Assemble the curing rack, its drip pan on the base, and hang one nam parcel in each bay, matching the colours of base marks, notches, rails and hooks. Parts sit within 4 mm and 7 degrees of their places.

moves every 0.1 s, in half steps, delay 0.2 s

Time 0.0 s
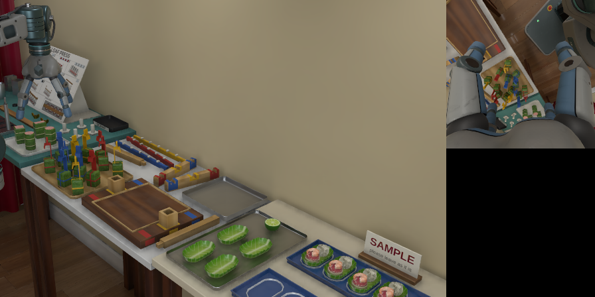C522 R370634647500600500416500554160t500407658i593500658m500593658r407500658e337577588

hold
B501500497
B505500488
B511500475
B516499463
B520499453
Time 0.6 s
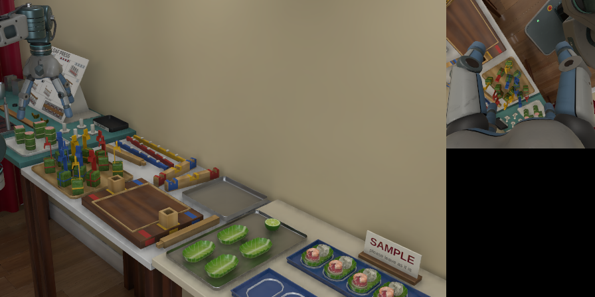C522 R373633646500600500418500557160t500407658i593500658m500593658r407500658e338577589

R501500498 B524499445
B527498438
B530498431
B531498428
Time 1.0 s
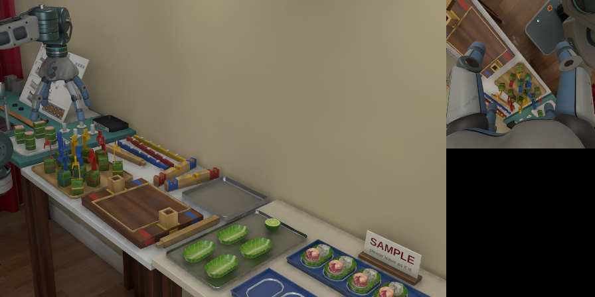C522 R388633640500600500428500570160t500407658i593500658m500593658r407500658e344577589

B532498427
R501500498 B533498425
B533498427
B531498430
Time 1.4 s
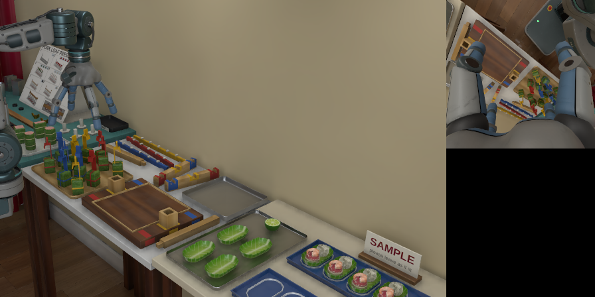C522 R407633627500600500446500584160t500407658i593500658m500593658r407500658e352577588

B528498435
B525498442
B522499452
R499500502 B517499462
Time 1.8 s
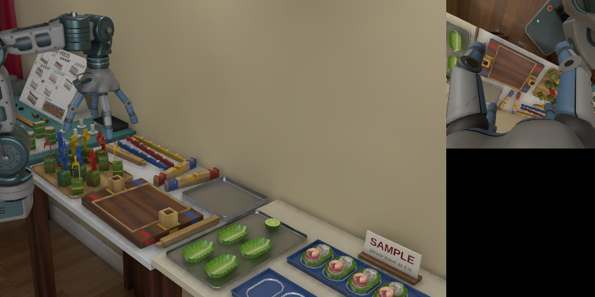C522 R421634612500600500465500594160t500407658i593500658m500593658r407500658e359577586

B512499471
B508499482
R499498502
hold
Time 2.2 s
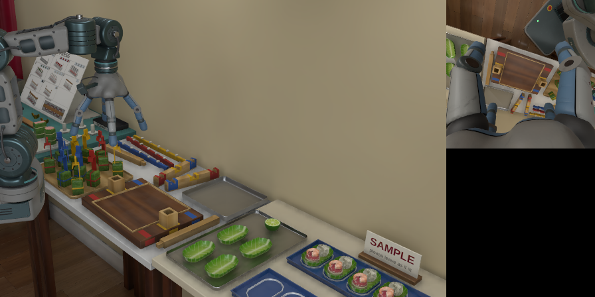C522 R426634605500600500473500596160t500407658i593500658m500593658r407500658e361577584

hold
hold
hold
hold
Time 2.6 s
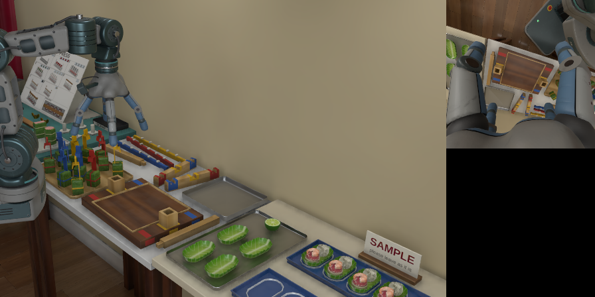C522 R426633606500600500473500596160t500407658i593500658m500593658r407500658e362577584

hold
Rt500498499i503500499m500503499r497500499
Rt500490495i510500495m500510495r490500495
Rt500480488i520500488m500520488r480500488
Rt500476484i525500484m500524484r475500484
Rt500481486i521500485m500521485r479500485
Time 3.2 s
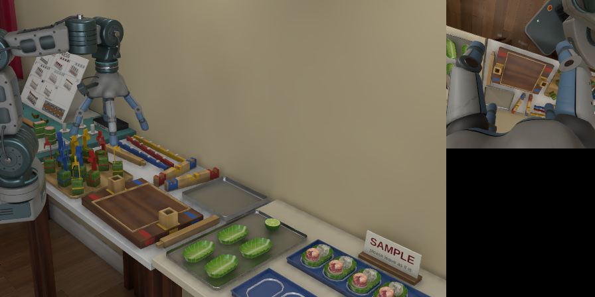C522 R426633606500600500473500596160t500401655i598500655m500598655r402500655e362577584

hold
Rm500506495
hold
Rt500499500i499500501m500499501r501500501
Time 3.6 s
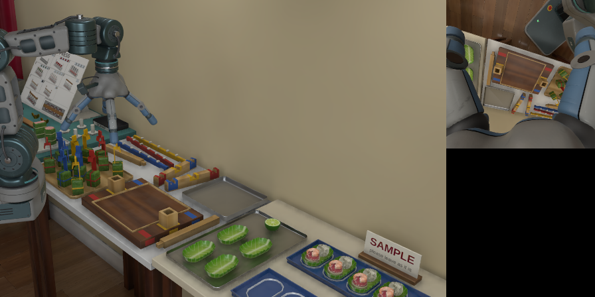C522 R426633606500600500473500596160t500381641i620500641m500620641r380500641e362577584

R507492504502500494500t500513509i487500509m500487509r513500509
R515480510506500487500t500513509
R529474521510500478500t500510506i488500507m500488507r512500507
R547478531513500470500t500508505i492500505m500492505r508500505
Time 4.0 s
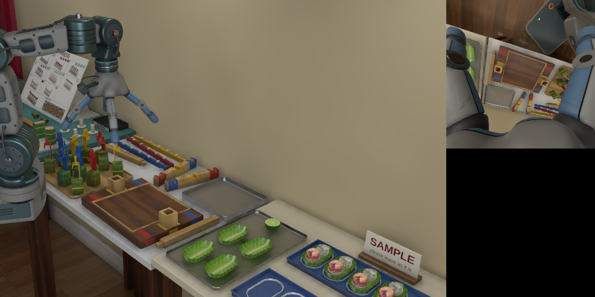C522 R428632607504600502473499596160t500389647i614500645m500613645r386500645e361577585

R570484546513508473500t500514508i487500508m500485509r513500508
R590486556517520482500t500513508i488500508m500488508r512500508
R604490561521528490500t500512505i488500507m500488507r512500507
R610496565523530494500t500511503i489500505m500489504r511500505
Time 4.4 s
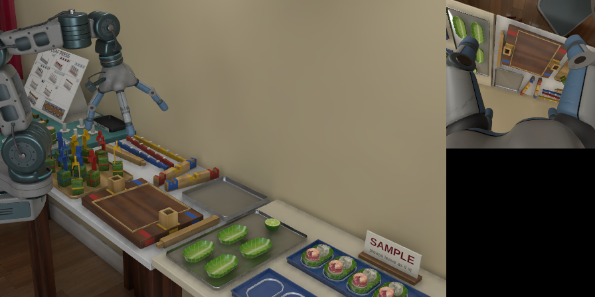C522 R442628616522597512479493598160t500403655i601500653m500600654r399500653e361578591

R610504570524530496500t500507501i488500503m500488502r512500503
R610514570524532496500t500506500i490500501m500493501r510500501
R609528564524532496500t500504500i494500500m500495500r506500500
R604544564524530499500i496500500m500496500r504500500
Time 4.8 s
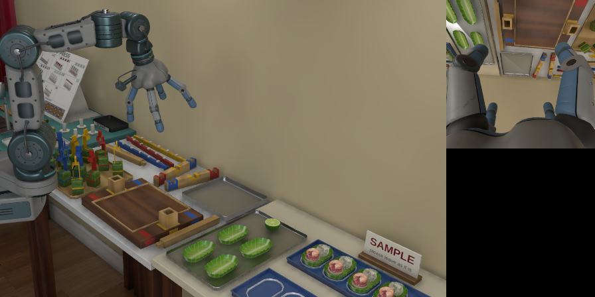C522 R464629632527594522501476597155t500413658i588500658m500587658r412500658e380577596

R595562560518530505500t500507502i490500503m500488503r510500503
R587580553505532515500t500501500i498500500m500498500r502500500
R578594549496532521500t500507501i490500502m500491502r510500502
R567606544491534525500t500497499i503500499m500504499r496500499
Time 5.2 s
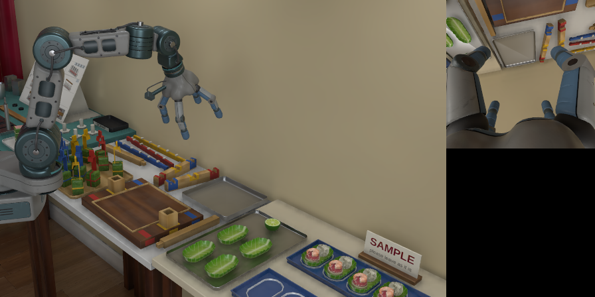C522 R484641644527593526524467591142t500419659i581500659m500580659r419500659e399580605

R556614539491534525500t500498499i503500499m500503499r497500499
R547620533489534524500m500505498
R547622531489534521500
R546622528487534520500
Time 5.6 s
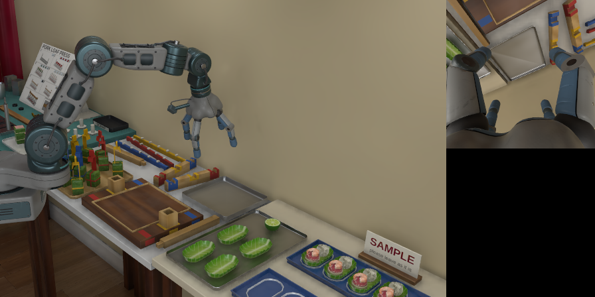C522 R496664653514598514550481584146t500417658i582500658m500582658r417500658e420590620

R545622527485532519500
R542624527486528517500
R531608523491522511500
R516580513
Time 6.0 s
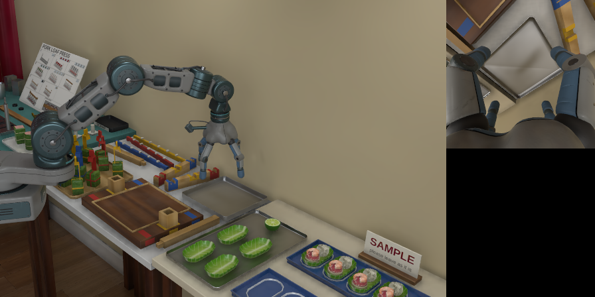C522 R505690659501600503570497572147t500417657i583500658m500583657r417500658e438609634

R505548503
R503520499498500499500
R502506501
R499500502
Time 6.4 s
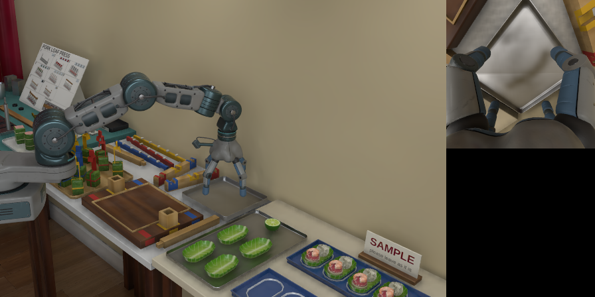C522 R507701660500600500573500568147t500417657i583500658m500583657r417500658e441618638

hold
R499500502
R501500506500498500500
R504500508500496500500
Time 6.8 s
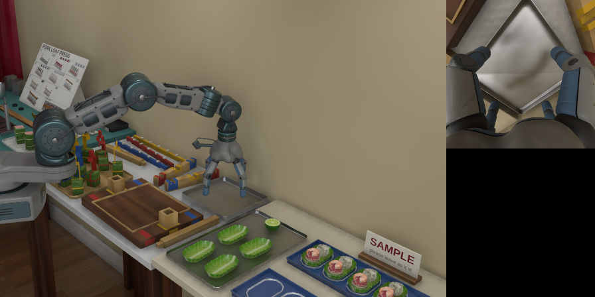C522 R507701660500600500573500568147t500417657i583500658m500583657r417500658e441618638

R504500508500496500500
hold
hold
hold
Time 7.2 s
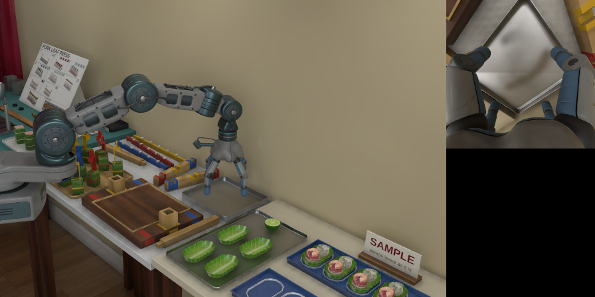C522 R508701662500600500571500570147t500417657i583500658m500583657r417500658e442619639

hold
R501512498500502500500
R499526497500504500500
R499538497
R499542497500502500500
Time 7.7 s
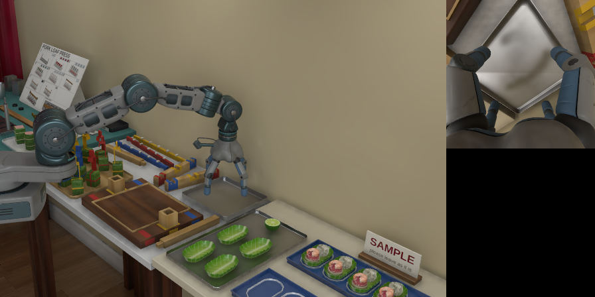C522 R508703662500600500572500569147t500417657i583500658m500583657r417500658e442620639

R500538500
R500528500t500494500i506500500m500506500r494500500e503518495
R500516500t500488499i512500499m500512499r488500499
hold
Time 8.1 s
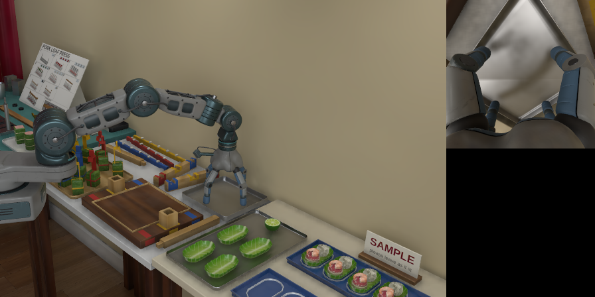C522 R508711662500600500573500568147t500417657i583500658m500583657r417500658e443624639

hold
Rt500494498i503500499m500508498
R500502500t500493498m500509497r498500499
Rt500492497m500510496
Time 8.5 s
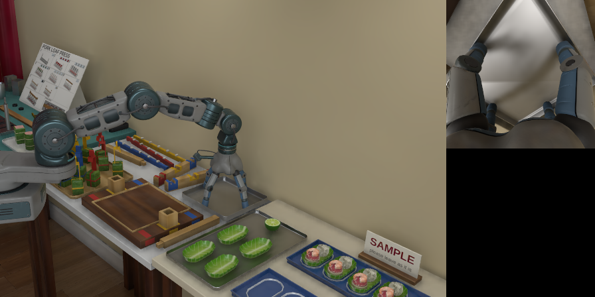C522 R508712662500600500573500568160t500409658i595500657m500589659r406500657e443624639

R500500500t500492497m500512495
R500492500t500491496m500513494r497500498
R498480499t500490495m500515493
R494456498t500489495m500516493
R482434495m500518492r496500498
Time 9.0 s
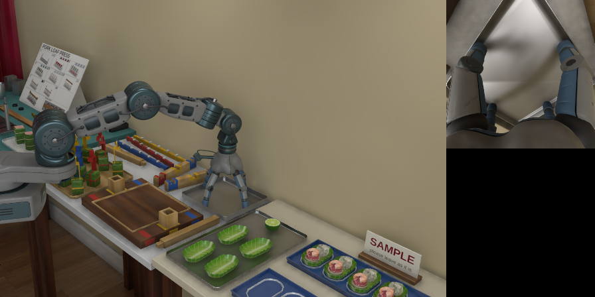C522 R508712661500600500573500568160t500409658i596500656m500588659r406500657e443623639

R453418484t500488494m500519491
R422412470t500487494m500520490
R402412464500502500500t500486493m500522489
R393416463m500523488r495500498
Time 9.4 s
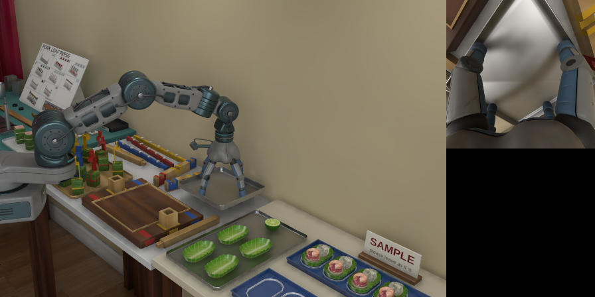C522 R501698659500600500573500568160t500408658i596500656m500588659r406500657e435606633

R388426463t500485492m500525487
R384434458m500526486
R380448457t500484492m500527486r494500498
R375462457501502503500t500483492m500529485
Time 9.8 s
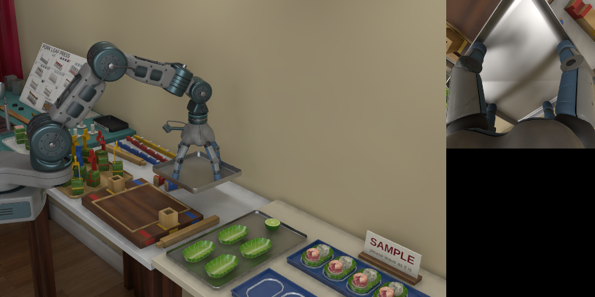C522 R479681650501600500574499568160t500408658i596500656m500588659r406500657e414587622

R374488455m500530484
R378514456t500482491m500531483e413478443
R403552465t500481490m500532481r493500497
R434582476m500533480
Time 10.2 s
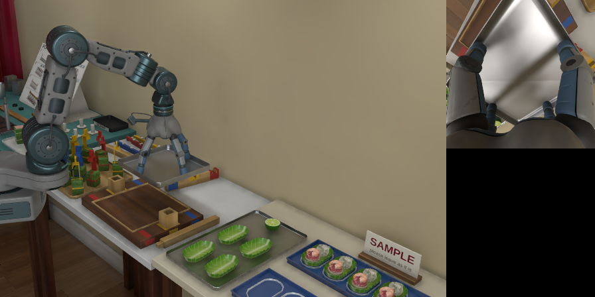C522 R453676640502600500574499567160t500408658i596500656m500588660r406500657e392578609

R468592491t500480489m500535479
R488584500t500479489m500536479r492500496
R497566501t500479488m500537478
R500550500t500478488m500538477
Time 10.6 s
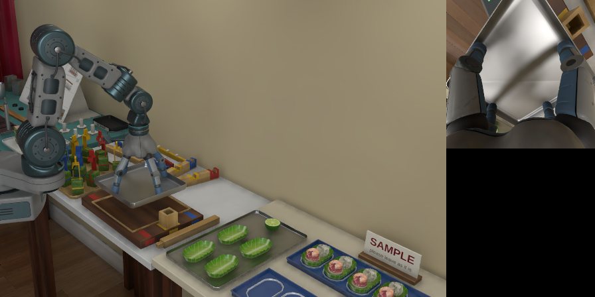C522 R441693635501600500574499567160t500408658i596500656m500588659r406500657e395580610

R500528500t500477487m500539474r491500495
Rt500476487m500539473
R501498498t500475486m500540472
Rt500474486m500541471
